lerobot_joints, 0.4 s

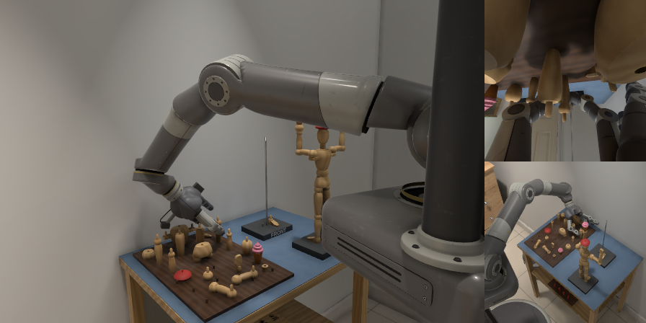R joints -42 72 -17 60 -47 86 18, 663 195 61, 6 -68 -73, 100 4 4, 15, tips 0 -22 175, 30 112 167, 0 17 178, -30 114 165. Torso joints 792. Camera -278 472 454, 91 -36 -19, -37 -93 -3
{"j1.pos": -41.8, "j2.pos": 71.6, "j3.pos": -16.9, "j4.pos": 60.4, "j5.pos": -47.1, "j6.pos": 86.2, "j7.pos": 18.0, "grip.pos": 10, "thumb_x.pos": 0.0, "thumb_y.pos": -21.9, "thumb_z.pos": 175.3, "index_x.pos": 30.3, "index_y.pos": 112.5, "index_z.pos": 167.0, "middle_x.pos": 0.0, "middle_y.pos": 16.8, "middle_z.pos": 177.7, "ring_x.pos": -30.3, "ring_y.pos": 114.0, "ring_z.pos": 165.1, "t1.pos": 792.0}

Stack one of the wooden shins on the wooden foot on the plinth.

{"j1.pos": -42.0, "j2.pos": 70.0, "j3.pos": -17.2, "j4.pos": 61.5, "j5.pos": -47.3, "j6.pos": 86.6, "j7.pos": 17.3, "grip.pos": 0, "thumb_x.pos": 0.0, "thumb_y.pos": -10.5, "thumb_z.pos": 171.5, "index_x.pos": 30.3, "index_y.pos": 103.3, "index_z.pos": 172.5, "middle_x.pos": 0.0, "middle_y.pos": 0.0, "middle_z.pos": 170.8, "ring_x.pos": -30.3, "ring_y.pos": 100.8, "ring_z.pos": 173.4, "t1.pos": 792.1}
